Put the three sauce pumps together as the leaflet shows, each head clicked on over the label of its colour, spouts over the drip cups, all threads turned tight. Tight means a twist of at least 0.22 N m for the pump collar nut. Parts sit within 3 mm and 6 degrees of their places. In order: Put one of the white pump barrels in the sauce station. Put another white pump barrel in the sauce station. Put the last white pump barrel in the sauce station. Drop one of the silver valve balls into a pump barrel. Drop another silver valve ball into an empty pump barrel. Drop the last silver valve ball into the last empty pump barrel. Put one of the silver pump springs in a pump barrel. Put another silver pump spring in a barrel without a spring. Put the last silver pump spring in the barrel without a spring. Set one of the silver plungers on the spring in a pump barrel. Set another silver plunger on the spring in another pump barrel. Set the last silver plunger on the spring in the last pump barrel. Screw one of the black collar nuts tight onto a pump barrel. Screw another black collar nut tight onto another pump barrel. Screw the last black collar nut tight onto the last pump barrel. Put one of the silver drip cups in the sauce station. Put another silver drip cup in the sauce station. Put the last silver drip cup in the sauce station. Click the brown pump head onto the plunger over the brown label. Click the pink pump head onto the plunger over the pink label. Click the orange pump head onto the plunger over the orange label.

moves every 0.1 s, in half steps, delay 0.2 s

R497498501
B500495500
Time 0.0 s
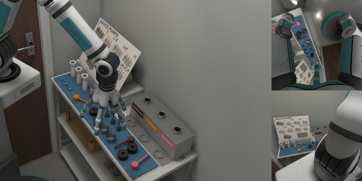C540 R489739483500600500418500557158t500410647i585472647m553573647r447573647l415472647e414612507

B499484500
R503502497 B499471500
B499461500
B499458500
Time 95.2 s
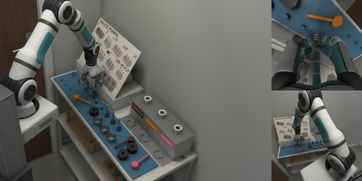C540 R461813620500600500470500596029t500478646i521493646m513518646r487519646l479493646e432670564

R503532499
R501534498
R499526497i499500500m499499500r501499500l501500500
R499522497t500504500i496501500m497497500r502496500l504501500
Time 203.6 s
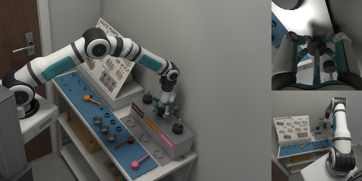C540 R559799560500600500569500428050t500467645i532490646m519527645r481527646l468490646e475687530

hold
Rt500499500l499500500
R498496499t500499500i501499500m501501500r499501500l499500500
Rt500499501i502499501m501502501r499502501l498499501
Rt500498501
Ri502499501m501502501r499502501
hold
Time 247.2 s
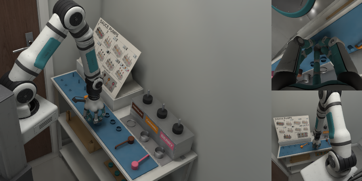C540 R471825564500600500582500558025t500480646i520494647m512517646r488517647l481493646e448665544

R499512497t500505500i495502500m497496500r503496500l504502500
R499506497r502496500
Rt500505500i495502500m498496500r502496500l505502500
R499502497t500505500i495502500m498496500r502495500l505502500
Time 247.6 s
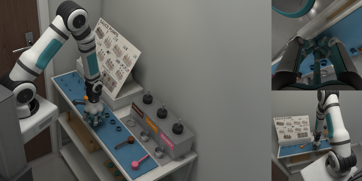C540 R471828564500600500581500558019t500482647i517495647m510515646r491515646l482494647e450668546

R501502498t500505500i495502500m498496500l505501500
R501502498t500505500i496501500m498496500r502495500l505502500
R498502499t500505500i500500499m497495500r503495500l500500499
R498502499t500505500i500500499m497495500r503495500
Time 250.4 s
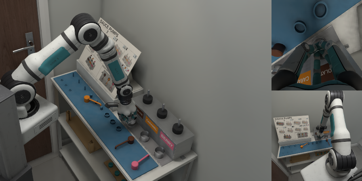C540 R516826569516598511580481557001t500495645i509496645m506509648r495509648l492496644e464676538

R498508499
R498518499
R501520498
R501514498t500511493i486512489l510514491
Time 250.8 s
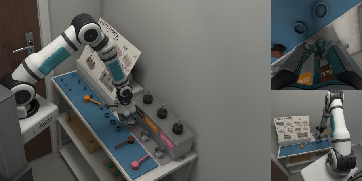C540 R516829569516598511580481557001t500496645i509496645m506509648r495509648l492496644e465677539

R498506499r515475478
Ri486513489
Rt500510493l510515491
hold
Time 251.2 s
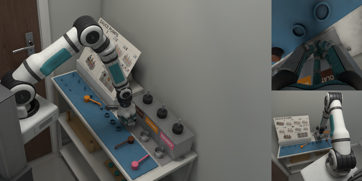C540 R516831569516598511580481557001t500495645i509496645m506509648r495509648l492496644e465679539

R499500497t500508495i489510492m491483488r512480484l509508494
Rt500503499i496504498m497494497r504493496l503504498
Rt500499500i500499500m500501500r499500500l499500500
hold
Rt500499499i500500498m500500499r500500499
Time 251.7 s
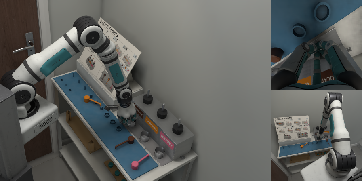C540 R516831568516598511580481557005t500494646i512496647m506511649r494511649l491496645e466679539

R500500500t500495500i502500499m502501499r498501499l496499500
R500498500t500497500i501500499m500499498r500499498l497500500
R498488499t500493501i504499501m502501499r498501499l493499501
R497476497t500496501i502500500m501500499r498500499l496500501
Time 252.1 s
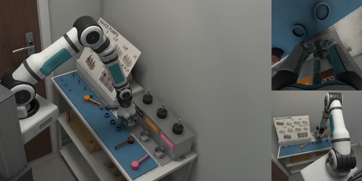C540 R517831569516598511580481557009t500491645i514495646m507512648r493512648l487495645e466679539

R500462496497494501500t500493501i505499500m503503499r497503499l494499501
R501454492495488502500t500492500i507498500m504505499r495505499l492498500
R503456476494478504500t500489500i510497500m506508500r494508500l490497500
R506462459491470505500t500489500i511496500m507509500r493509500l489496500
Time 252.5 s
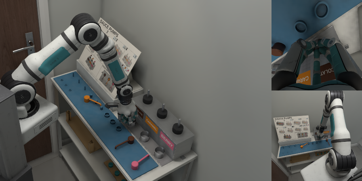C540 R517823567514599510576483563020t500482646i520494646m510514646r490514646l479493646e463674537

R508474447491468505500i508498500
R511486442491468505500i504499500l496499500
R511494440491468505500t500498500i500500501l500500501
R511498440491468507500l502501500
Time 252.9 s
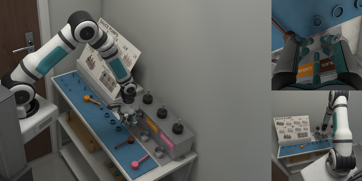C540 R519818556508599506559490580038t500473646i528491646m516522646r484522646l470490646e462670531

R510502439491468507500l503501500
R509504441493468506500
R508504449493472506500
R506504459494478504500
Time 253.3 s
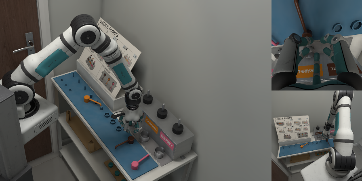C540 R521819542502600502538497593040t500472646i527491647m516522646r484522646l473491646e465671525

R503502477497488503500
hold
hold
hold
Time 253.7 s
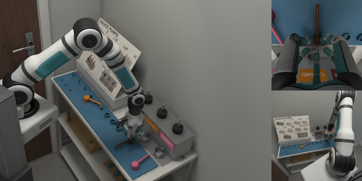C540 R522820538500600500530500595040t500472646i527491647m516522646r484522646l473491646e467672523

hold
hold
R497498501
hold
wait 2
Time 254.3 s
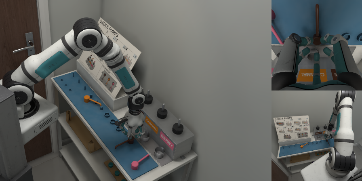C540 R522820539500600500531500595040t500472646i527491647m516522646r484522646l473491646e467672523

R496518498500498500500
R496536498
R498536499500498500500
R498528499t500501500i497501499m500499500r501499500l501500500
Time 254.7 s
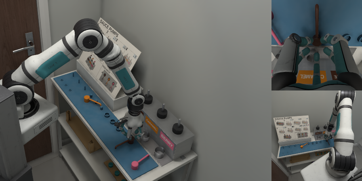C540 R521825539500600500530500596040t500472646i527491647m516522646r484522646l473491646e469675524

R498524499t500504500i494502499m498497500r503497500l504501500
R500522500
R498512499t500504500m497497500r503496500l504501500
Rt500504500i496501500m497497500r503496500l504501500
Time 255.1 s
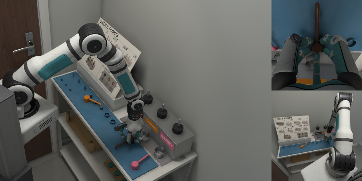C540 R521830539500600500529500596035t500475646i523492646m515520646r485520646l476492646e472679524

Rt500504500i501500500m497497500r499500500l504501500
Rt500505497i492503496m495493496r505492495l508503496
R498496499t500517490i476508485m486480485r516478484l524508485
R501476503t500526482i464511473m479470472r523469472l535512472
R503452508t500526483i465511473m478470473r523469472l535512472
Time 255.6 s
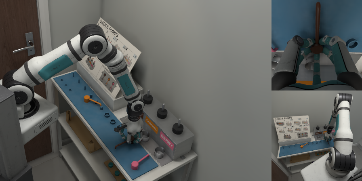C540 R521830539500600500529500596030t500477646i521493646m513518646r486519646l478493647e472679524

R506432522t500528481i463512470m477469470r523467469l537513469
R514422536t500529480i462513468m476468468r524466467l538513468
R520418547i462513467r524466466l539513467
R519420553500502500500
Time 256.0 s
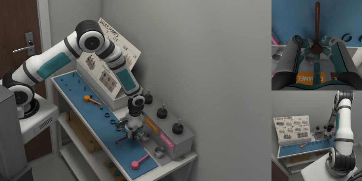C540 R523819542500600500529500596027t500479645i520493645m513517645r488518645l480493645e466672525

R521422556
R522424558
R524426559
R525428560502502501500
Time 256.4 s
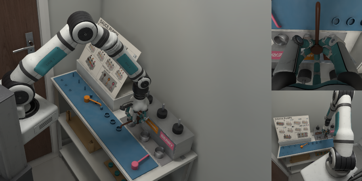C540 R528800556500600500530500595027t500479645i520494645m513517645r488518645l480493645e460667528

R525430562
R526432564
R526436564
R523444561500502500500
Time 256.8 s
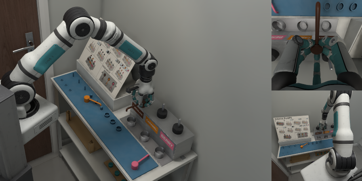C540 R533786568500600500531500595027t500479645i520494645m513517645r488518645l480493645e458666532

R519456553
R517472544
R512490533m476468467r523465466l538514466
R509504525
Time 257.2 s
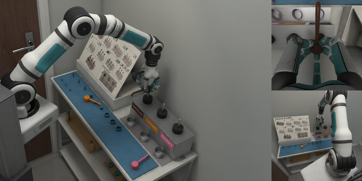C540 R539775582500600500532500595027t500479645i520494645m513517645r488518645l480493645e459669537

R505506515
hold
hold
hold
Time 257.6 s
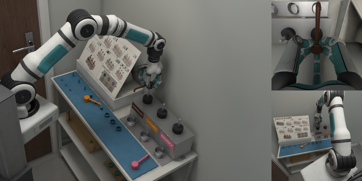C540 R541776586500600500532500595027t500479645i520494645m512517645r487518645l480493645e460672539

hold
R499508497501498498500
R499520497501496498500
R499522497500496500500
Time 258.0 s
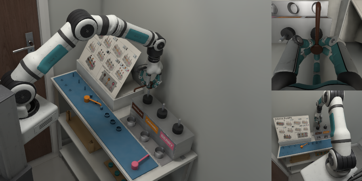C540 R541776586500600500532500595027t500479645i520494645m512517645r487518645l480493645e460672539

R498518499
R498516499
R498516499
R499516497
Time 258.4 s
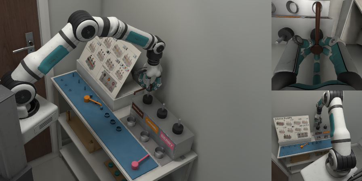C540 R541781586500600500530500596027t500479645i520494645m512517645r487518645l480493645e461674539

R499520497
R498520499
R496524498
Ri462512469m476468468l538515467
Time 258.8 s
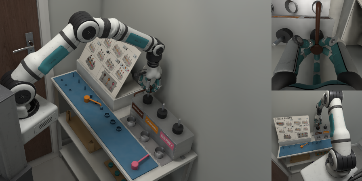C540 R541783586501600500530500596027t500479645i519494644m512517645r487518645l480493645e462675540

R497516497t500529480i462512468m477467468r524466466l539513467
hold
hold
R497504497498500504500
R497492497498500506500
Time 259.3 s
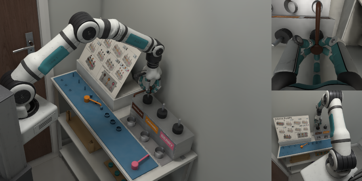C540 R541784586501600500530499596026t500479645i519494644m512517645r488518645l480493645e462675540

R499490497
R499492497t500523486i469510478m481474478r520472477l531511477
R496498498t500508496i488504494m493490494r508489494l512504494
R496504498t500499500i499500500m500500501r500499500l500500501
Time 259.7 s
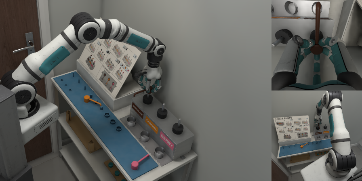C540 R541783586498600499530501596027t500479645i519494645m512517645r488518645l480493645e462676540

R498504499i500500499m500501500r499500500l499500500
Rt500500499i500500499r500500499
Rt500500499i500500499m500500499r500500499l500500499
Rt500498499i502500499m501502499r499502499l498500499
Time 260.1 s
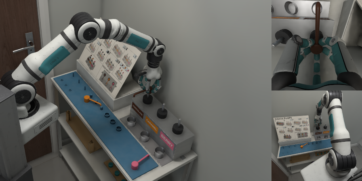C540 R541784586498600499530501596031t500477645i522493645m514519646r486520646l477492646e463676540

Rt500492500i507498500m505506500r496506500l493498500
Rt500490501i510497501m506508500r494508500l491497500
Rt500493502m505506501r495506501l493498501
R499494497i505498501
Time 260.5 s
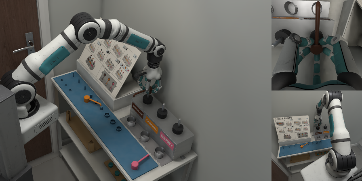C540 R540784586498600499530501596043t500470645i527491645m517523645r483524645l472491646e463676540

R499476497i501499501m501501501r499500501
R498458495i500500501
R496454479498512499500
R491466458498524499500t500502500m499500500r501499500l501500500
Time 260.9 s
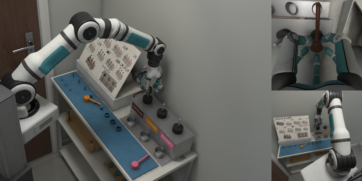C540 R540780586498600499530501596050t500467647i531490646m520527646r480527647l469490646e461674539

R489484442500532500500t500502499i497501499m498498499r502498499l502501499
R488498428500536500500t500509497i488504496m493490496r508490496l511504496
R487508426500536500500t500501500i498501500m499498500r501499500l502501500
R487514426500536500500t500505499i494502498m497495498r504495498l506502498
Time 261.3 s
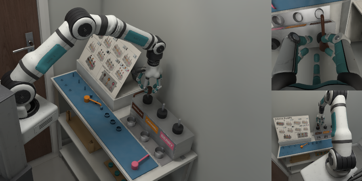C540 R538776572498600499553502585039t500472645i526492645m516522645r484522645l474492644e458667533

R487518426498536499500t500496502i504498502m502504502r497504502l496499502
R487520426498536499500m502503502l497499502
R486522428501536498500
R486522428501536498500
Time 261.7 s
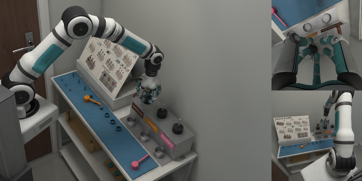C540 R536781555499600499575501566043t500470647i527491646m517524646r483524646l472491646e457663526

R488524428498536499500i501500500
R487526430498536499500
R487528430500536500500
R487528430500536500500
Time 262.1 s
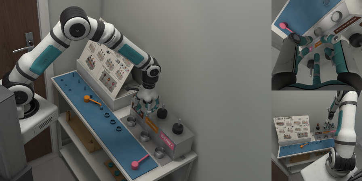C540 R533787540499600500590501543045t500469647i528490646m518525647r482525646l471491647e456661520

R487530432500536500500
R487532432498536499500
R488534433498536499500
R488536435501536498500
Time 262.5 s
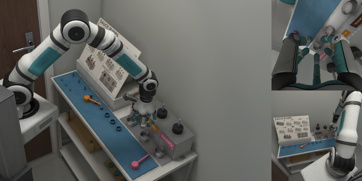C540 R531794525499600499599501517045t500469647i529490646m518525647r482525646l471491647e458661514

R487538436501536498500
R487540436500538500500
R488544439500538500500
R489546442498536499500
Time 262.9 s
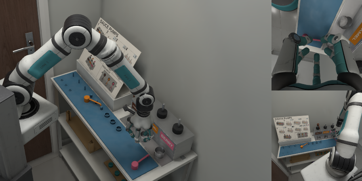C540 R528803511499600500599501488045t500469647i529490646m518525647r482525646l471491647e461663508

R489552446498536499500
R490554455501534498500
R493550469501530498500
R496542483498522499500
